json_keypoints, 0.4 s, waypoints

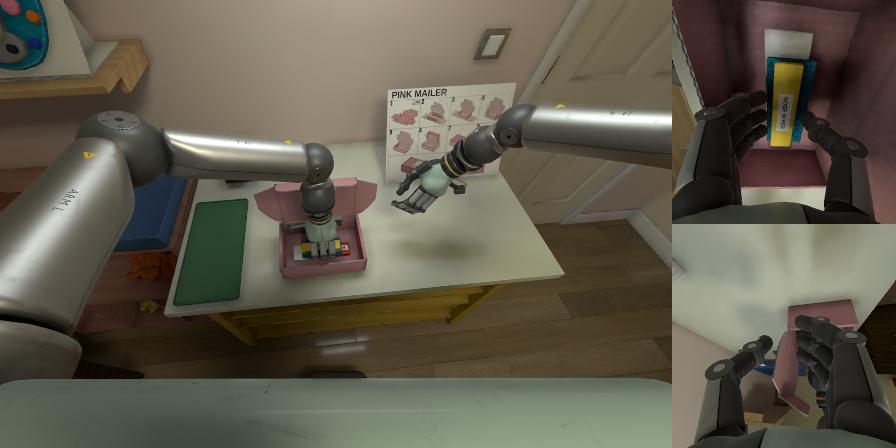R 601 -182 157, 10 54 -83, -100 4 -9, 26, tips 0 -23 145, 23 21 147, 0 21 147, -23 21 147. L 517 37 54, 5 0 -100, 99 12 5, 38, tips 0 29 145, 23 -27 147, 0 -27 147, -23 -27 147. Base. Head 0 55. Camera 128 -2 714, 57 0 -82, 0 -100 0
{"right": {"points": [588.9, -247.3, 256.7, 623.6, -183.0, 158.7, 577.5, -181.1, 154.6], "thumb": [0.0, -22.7, 144.9], "index": [23.0, 21.0, 146.8], "middle": [0.0, 21.4, 146.7], "ring": [-23.0, 21.2, 146.8]}, "left": {"points": [510.5, 36.9, 173.6, 545.7, 40.5, 55.3, 488.2, 33.4, 52.2], "thumb": [0.0, 28.5, 145.1], "index": [23.0, -27.2, 146.9], "middle": [0.0, -27.2, 146.5], "ring": [-23.0, -26.9, 146.9]}, "base": [0.0, 0.0, 0.000], "head": [-0.002, 0.960]}

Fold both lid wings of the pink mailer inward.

{"right": {"points": [589.1, -247.3, 256.7, 624.0, -183.1, 158.6, 577.4, -181.2, 154.4], "thumb": [0.0, -23.3, 145.3], "index": [23.0, 20.9, 146.9], "middle": [0.0, 20.9, 146.2], "ring": [-23.0, 20.9, 146.2]}, "left": {"points": [506.9, 37.9, 194.7, 543.1, 41.6, 76.5, 483.6, 34.3, 73.3], "thumb": [0.0, 29.4, 145.0], "index": [23.0, -27.6, 146.9], "middle": [0.0, -27.8, 146.5], "ring": [-23.0, -27.2, 146.9]}, "head": [-0.003, 0.960]}
